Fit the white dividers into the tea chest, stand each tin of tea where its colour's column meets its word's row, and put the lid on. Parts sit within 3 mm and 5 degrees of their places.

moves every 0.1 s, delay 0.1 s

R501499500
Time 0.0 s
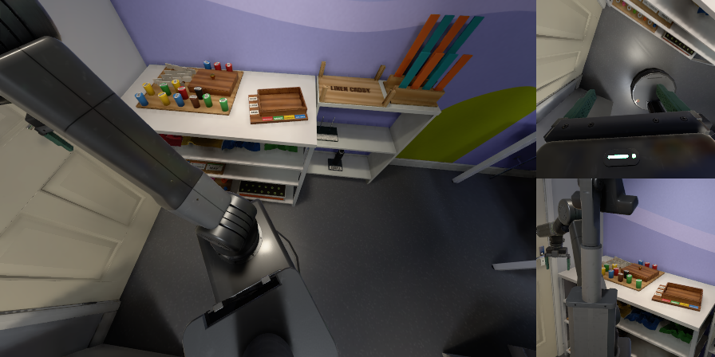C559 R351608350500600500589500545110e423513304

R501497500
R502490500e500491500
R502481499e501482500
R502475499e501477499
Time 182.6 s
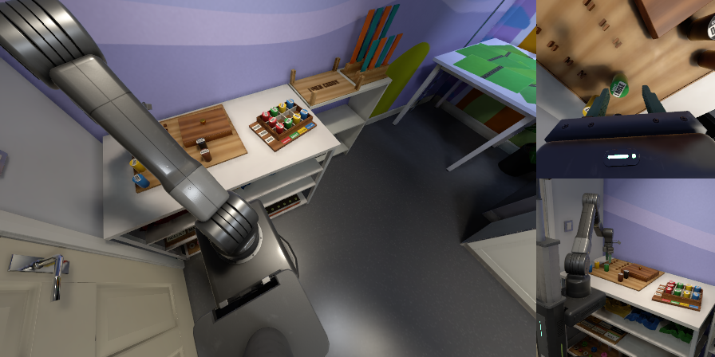C559 R365655383501600500599499489058e408532331

R499507498
hold
hold
hold
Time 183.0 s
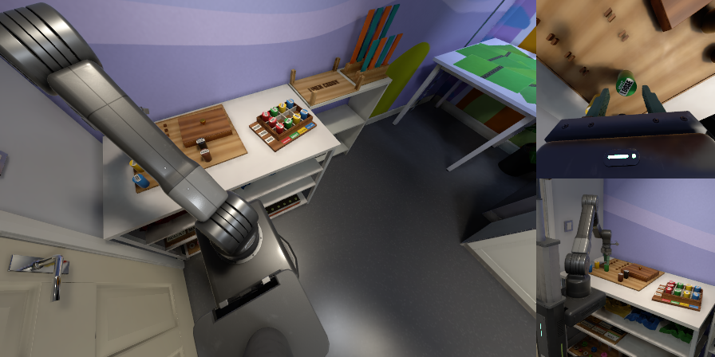C559 R363658381500600500599500489058e405534331

hold
hold
R502499500
R503499501
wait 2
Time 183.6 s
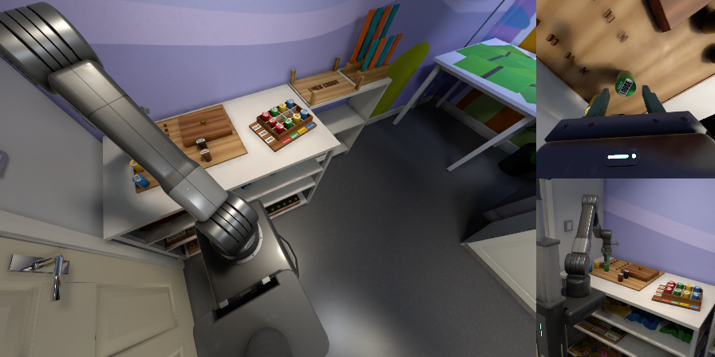C559 R363658382500600500599500489058e405534331

hold
R502508500
R502516500
R502519500
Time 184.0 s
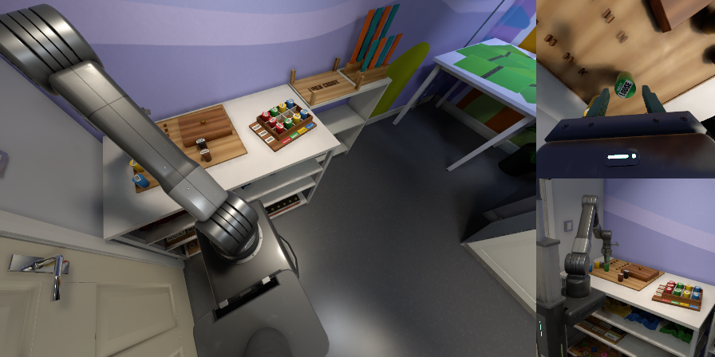C559 R364660382500600500599500489058e405535332

R501515499
R501508499
hold
hold
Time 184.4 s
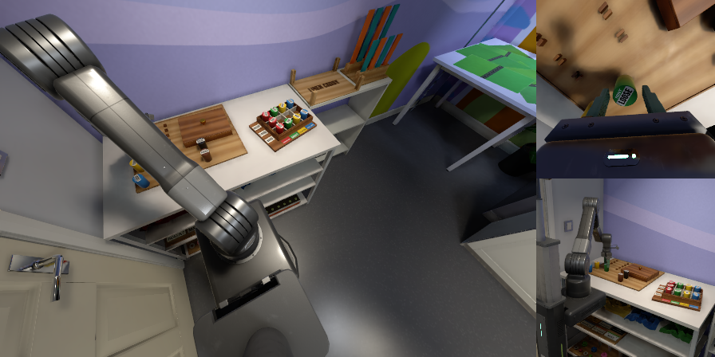C559 R364666382500600500599500489058e402538334

R501499500501500500460
R501499500501500500460
R501499499500500500460
hold
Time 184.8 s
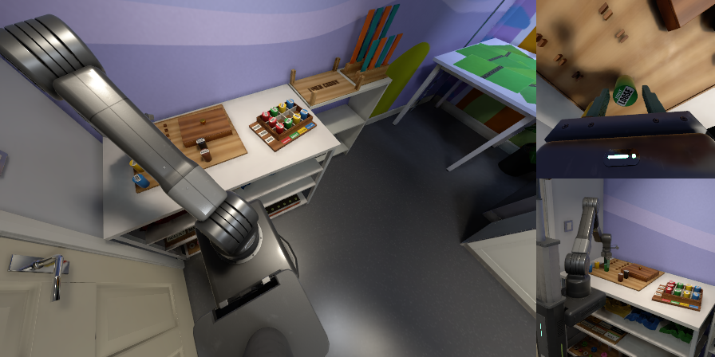C559 R364666382500600500599500489058e402538334

R501499500500500500460
R501499500500500500490
R501499500500500501490
R502499499500500501490
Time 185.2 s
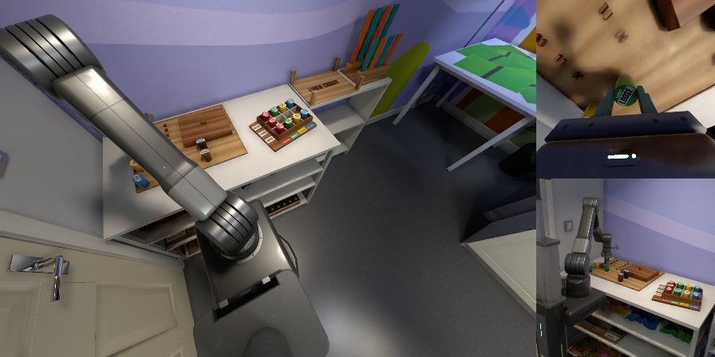C559 R363666382501600500599499489040e402538334

R502499499
hold
hold
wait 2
R501491500
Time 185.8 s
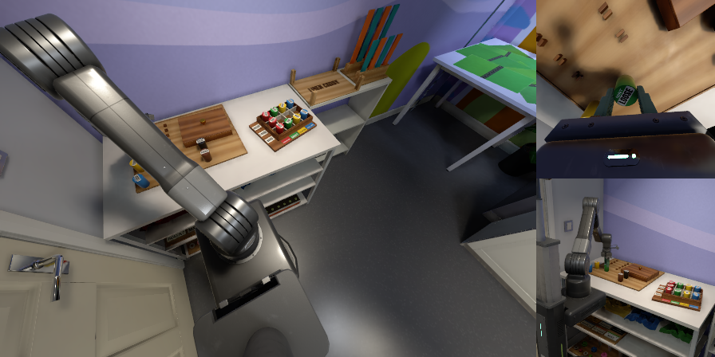C559 R364666382500600500599500489040e403538334

R502482500
R509469503
R518460507
R532461513
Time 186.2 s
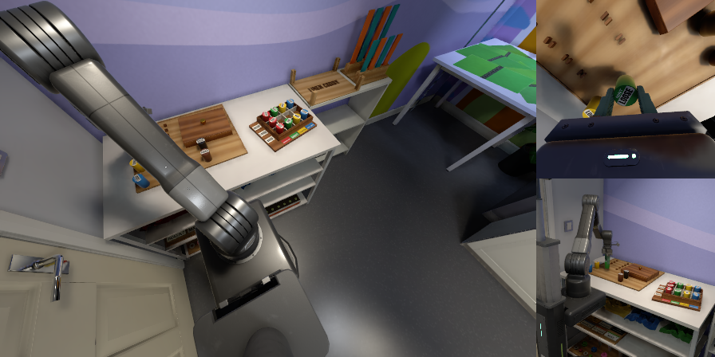C559 R366657383500600500599500489040e406534332

R542469517
R549479520
R551486522
R553491522
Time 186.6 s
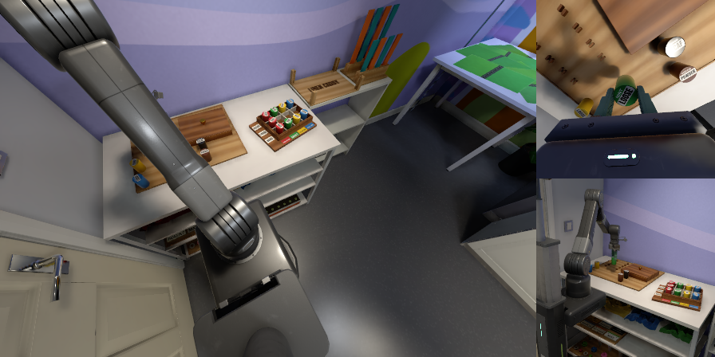C559 R384645391499600500599501489040e419525332

R553494522
R553496522
R552498522
R553499522
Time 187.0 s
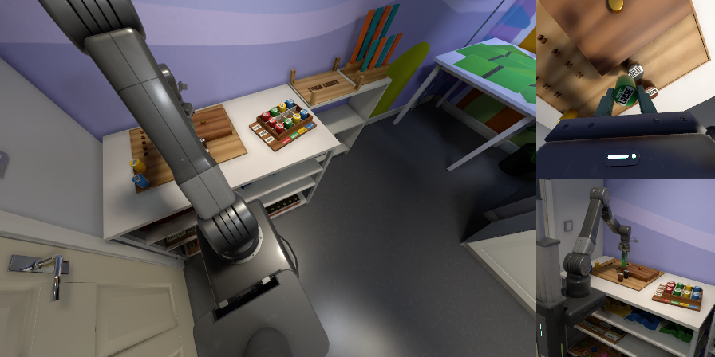C559 R406643401499600500599501489040e430522337

R553499522
R553499522
R552500522
R552500521
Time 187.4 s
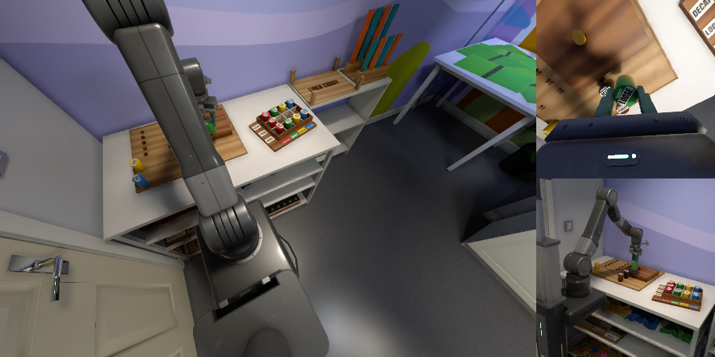C559 R428643411499600500599501489040e440521343

R552499521
R552498522
R552499522
R552499522
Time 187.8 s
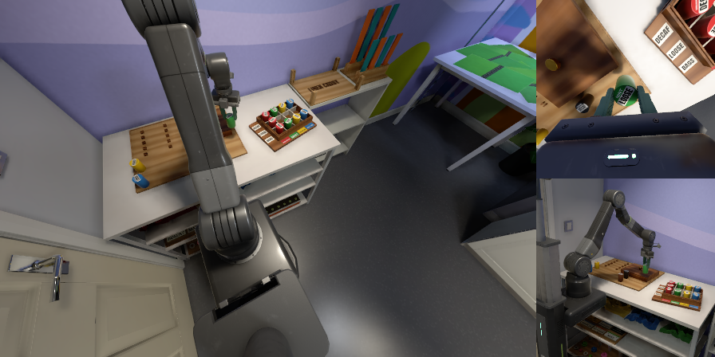C559 R450643421499600500599501489040e450523349

R552499521
R552499521
R552500522
R552499522
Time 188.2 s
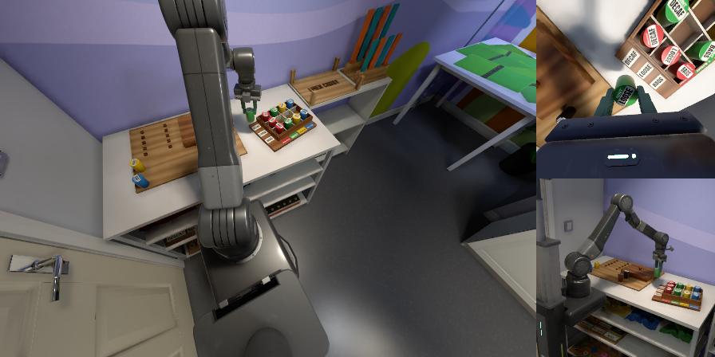C559 R473643431499600500599501489040e461528356

R552499521
R551499521
R550499521
R545501519
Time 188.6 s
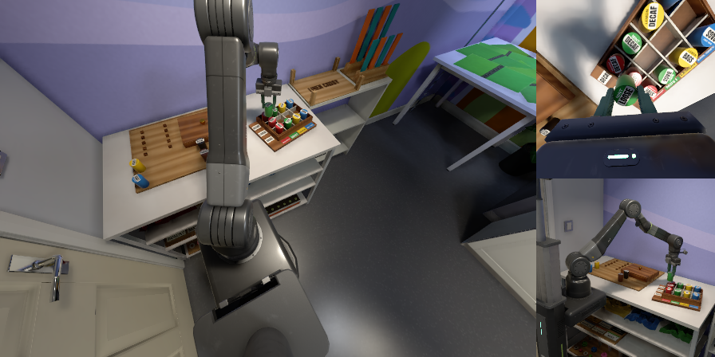C559 R495643440499600500599501489040e472534364

R538504515
R523508509
R510509503
R502505500
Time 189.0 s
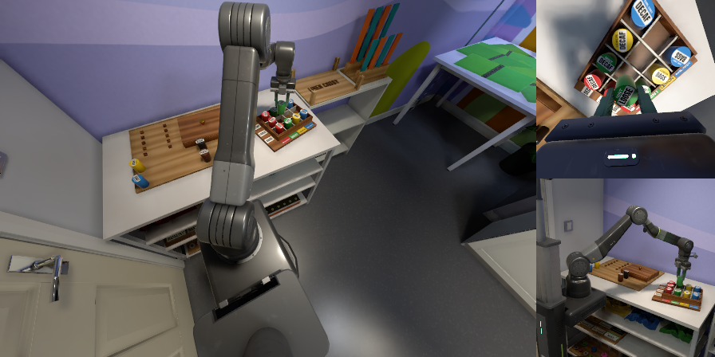C559 R508646446499600500599501489040e480542369

hold
hold
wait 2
R498499498
R497499498
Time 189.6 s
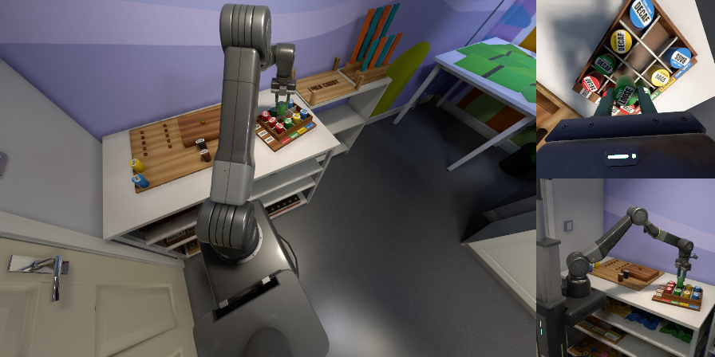C559 R509647447500600500599500489040e481543370

hold
hold
hold
R500507499
R500517499
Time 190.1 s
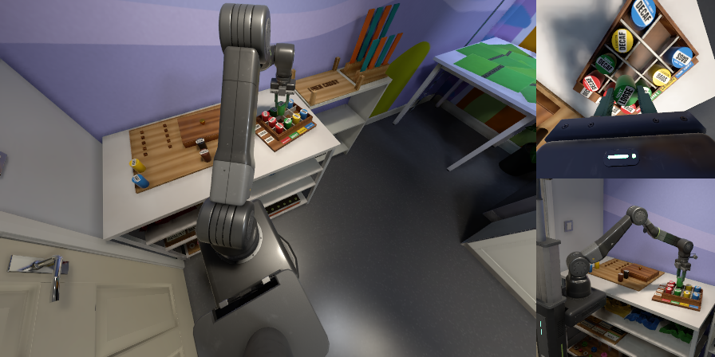C559 R508647446500600500599500489040e480543370

R500526499
R500529499
R500528499
R500521499
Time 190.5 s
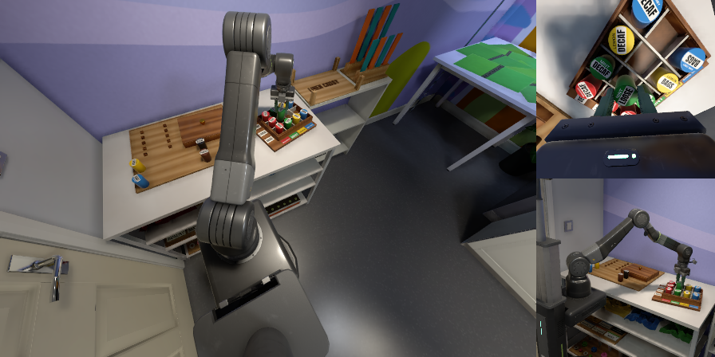C559 R508657447500600500599500489040e481548374

R500513499
R499506498500500499518
R499502498
R499500499
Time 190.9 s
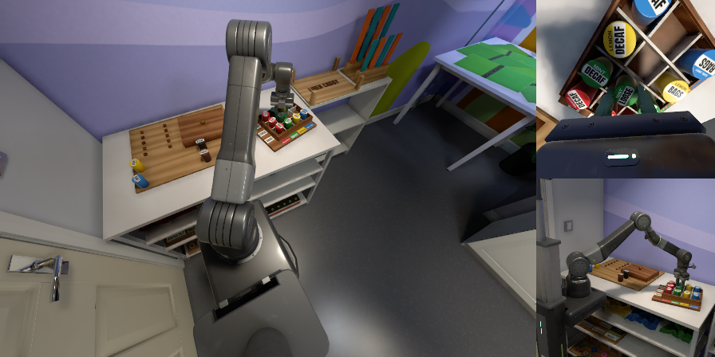C559 R509664447500600500599500489040e481551376

hold
hold
hold
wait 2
R500492499
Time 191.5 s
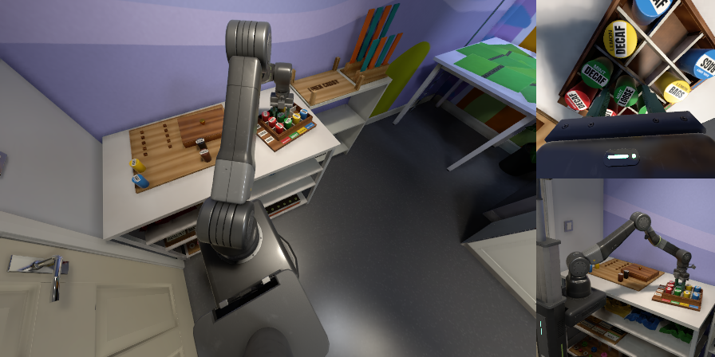C559 R508664447500600500599500489058e481551376

R499484498
R496477497
R491475494
R477480488
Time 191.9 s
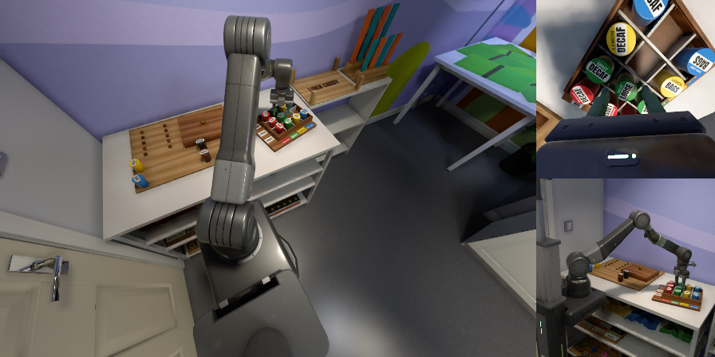C559 R508659446500600500599500489058e480548374

R462488482
R452495478
R451498477
R451499477
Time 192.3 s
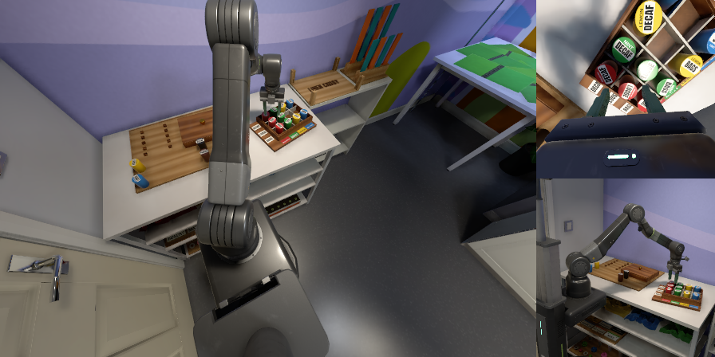C559 R491653439501600500599499489058e470537366

R450499476
R450499476
R450499476
R451499477500500501500
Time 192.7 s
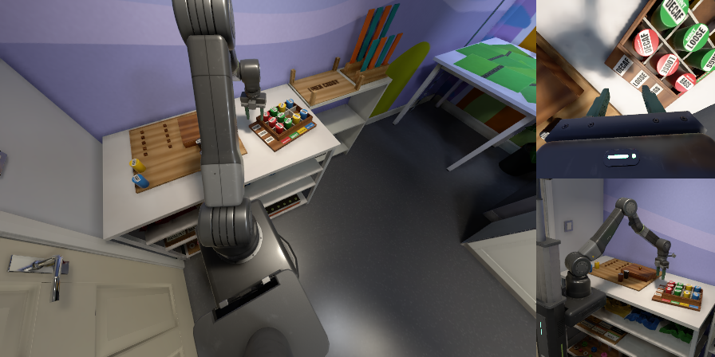C559 R473653430501600500599499489058e462533362

R451499477
R450500476
R450499476
R451499477
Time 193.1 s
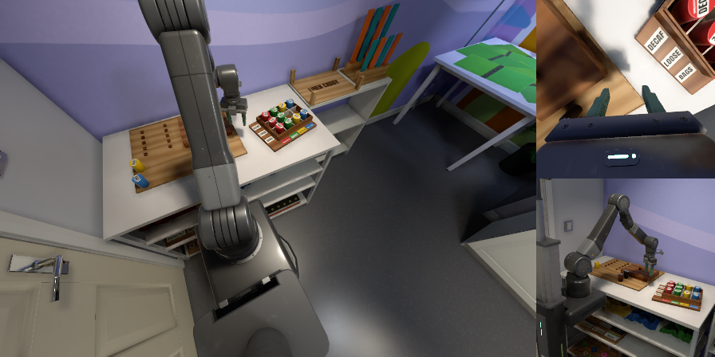C559 R452653420500600500599500489058e451528355

R451499477
R451500476
R451499477
R451500477
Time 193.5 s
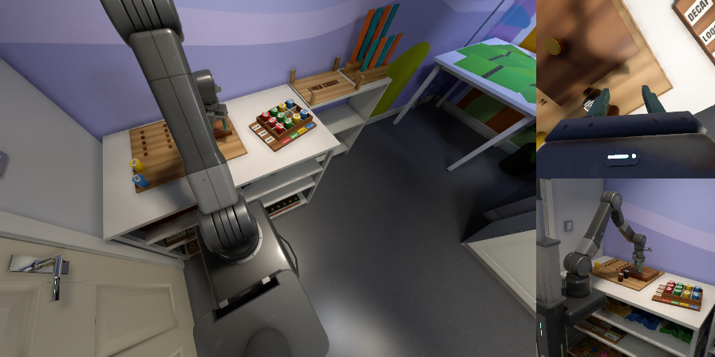C559 R431653411500600500599500489058e440526349

R451499477
R451499476
R451499476
R451500477
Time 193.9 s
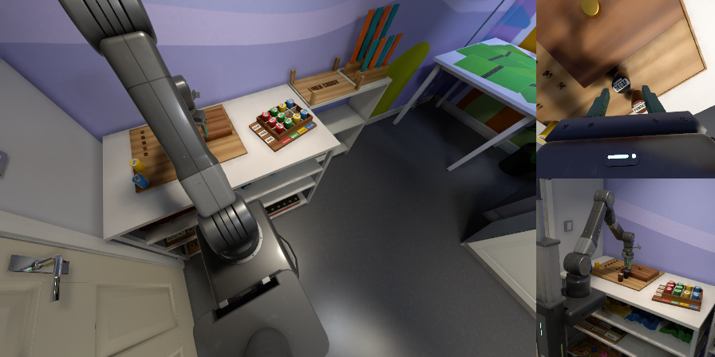C559 R410653401500600500599500489058e430525342

R451500477
R451500477
R452499477
R452499478
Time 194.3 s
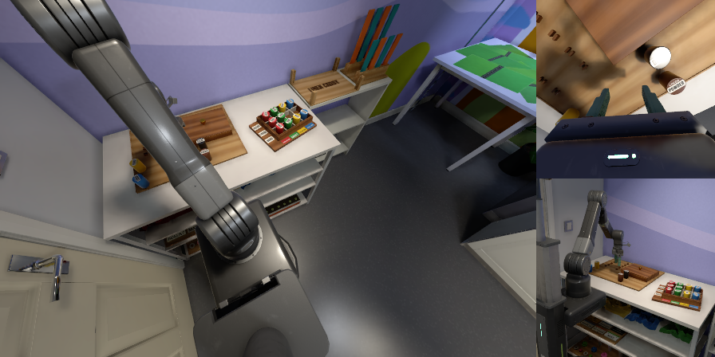C559 R388654391501600500599499489058e419527336

R452499477
R451500477
R452499477
R452499477
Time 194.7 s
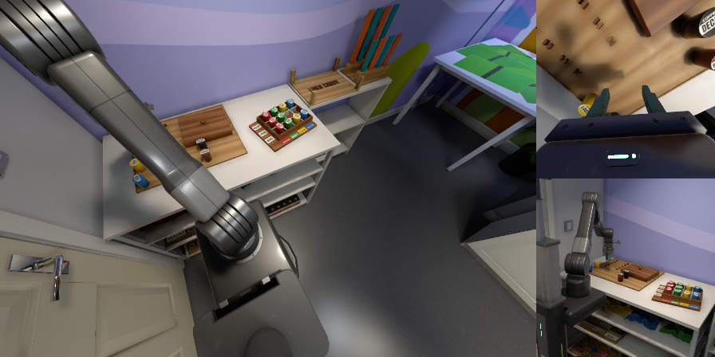C559 R367654381501600500599499489058e409530330

R453500478
R459504481
R468508484
R481510490
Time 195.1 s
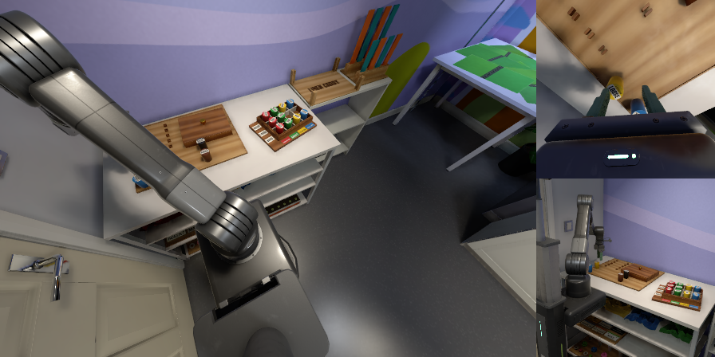C559 R348654372501600500599499489058e400535324

R493509496
R500506499
R501501500
hold
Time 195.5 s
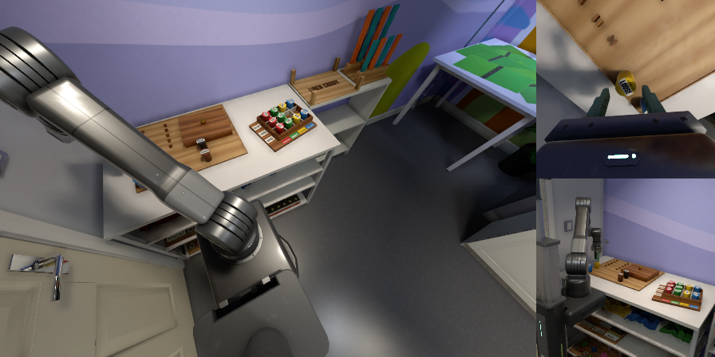C559 R342658369500600500599500489058e395539324

hold
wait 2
R503499500
R503499501
hold
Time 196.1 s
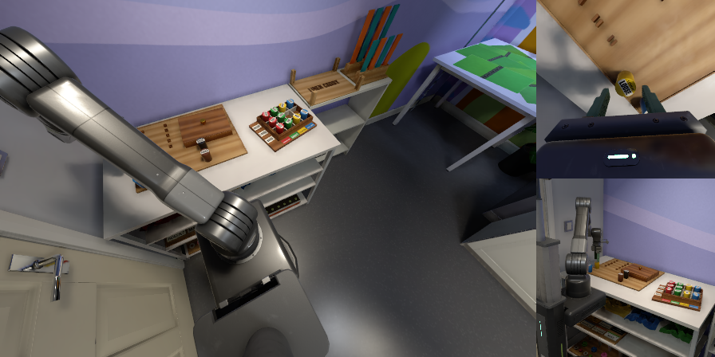C559 R342658369500600500599500489058e396539324

hold
hold
R501507499
R501515499
R501518499
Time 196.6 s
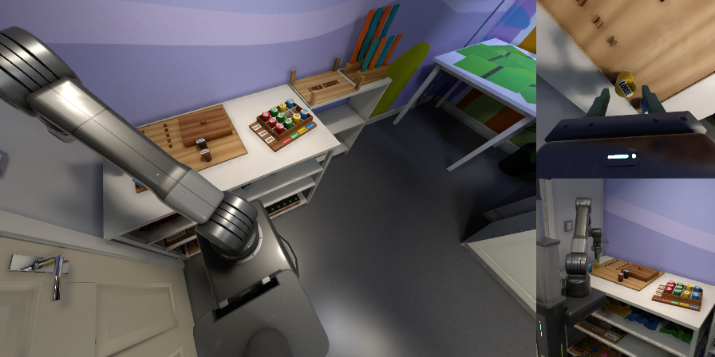C559 R342659370500600500599500489058e395539324

R501514500
R501507500
hold
hold
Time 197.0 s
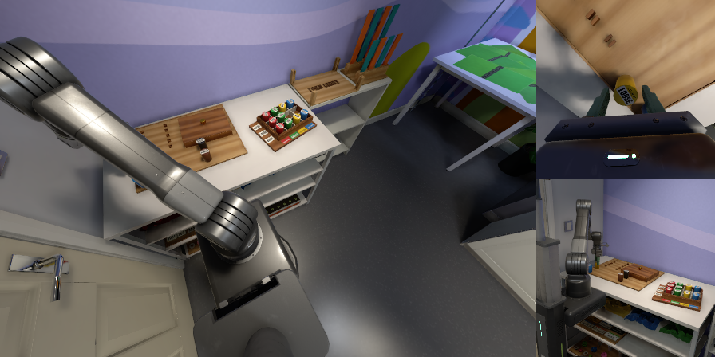C559 R342666370500600500599500489058e393543325

R502499499500500500460
R502499499500500500460
R501499499500500500460
hold
R501500500500500500460
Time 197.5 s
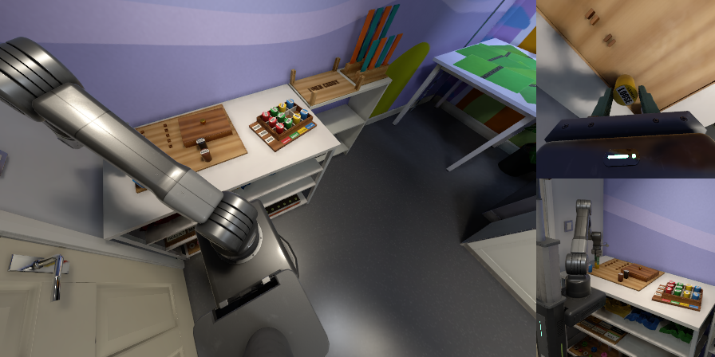C559 R342666369500600500599500489041e393543325

R501500500500500500490
R501500500500500500490
R501500500500500500490
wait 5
R501493500
R502484500
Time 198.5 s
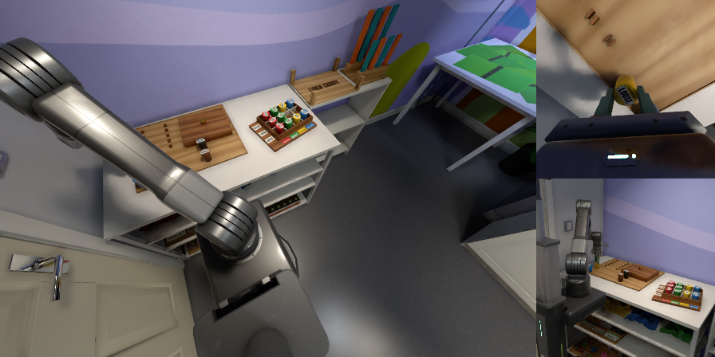C559 R342666370501600500599499489040e393543325

R508470502
R516460506
R528461512
R538469518
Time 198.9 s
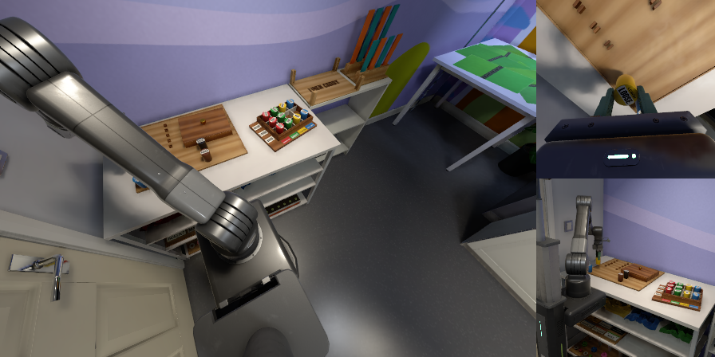C559 R347653372500600500599500489040e399536324

R545478521
R548484522
R549489522
R550493522
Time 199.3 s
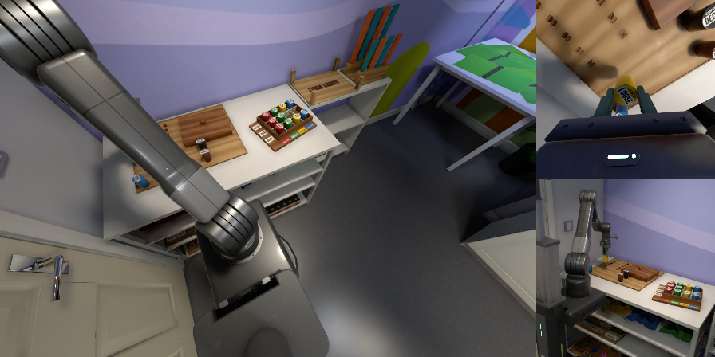C559 R365644381500600500599500489040e411527326

R550496523
R550497523
R550498523
R550499523
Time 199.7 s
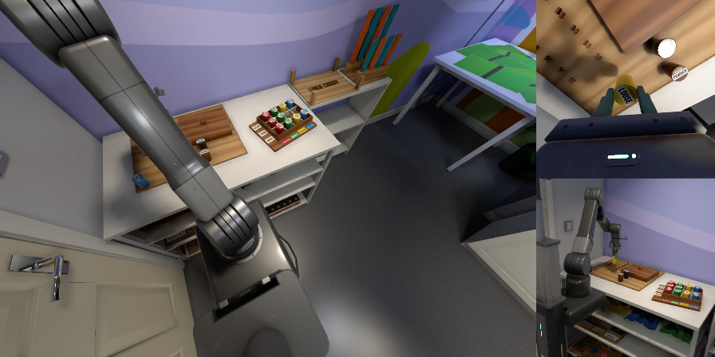C559 R386643391500600500599500489040e421523331

R551499522
R550499522
R550499522
R550499523
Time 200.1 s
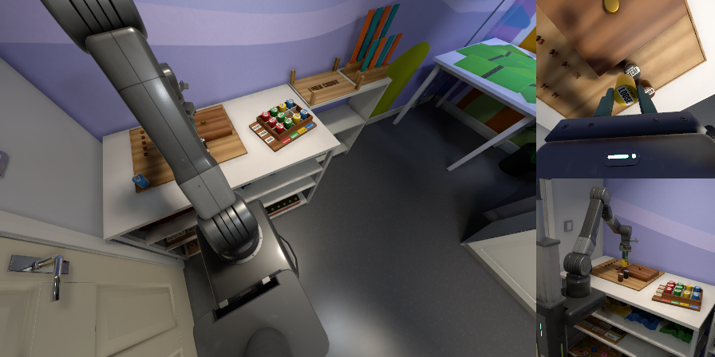C559 R410642402500600500599500489040e433521338

R550499523
R549499522
R549500522
R549500522
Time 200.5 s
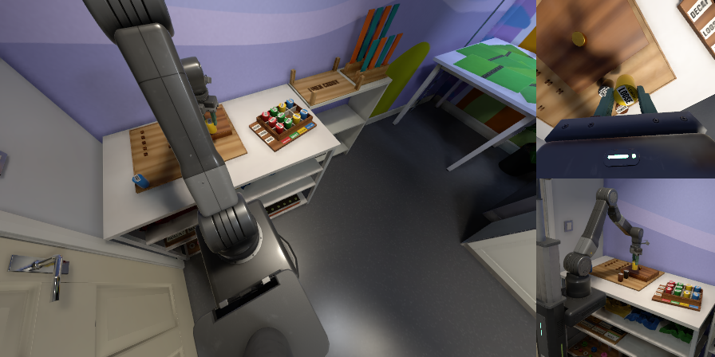C559 R431642412500600500599500489040e443522344

R550499523
R550498522
R549499522
R549500522
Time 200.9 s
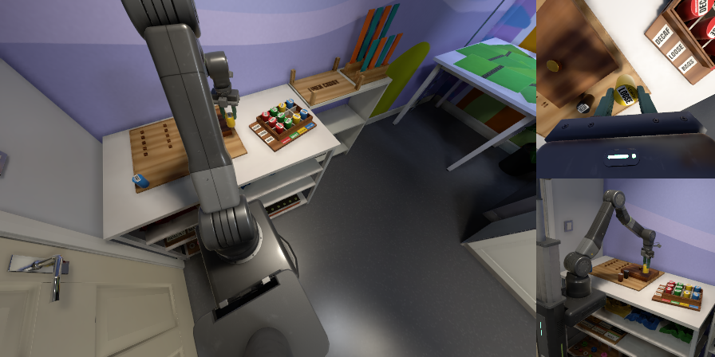C559 R450642421500600500599500489040e450524349

R549499523
R549499523
R549499522
R548499522
